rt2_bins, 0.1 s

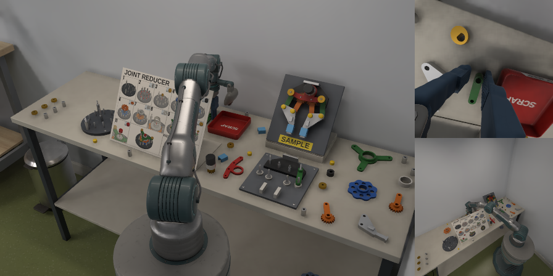R 646 402 862, 0 0 -100, 21 -98 0, 27. Base. Camera -535 -681 1911, 59 56 -59, 66 -75 -5

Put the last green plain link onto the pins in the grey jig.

0 128 128 128 128 127 129 179 128 128 128
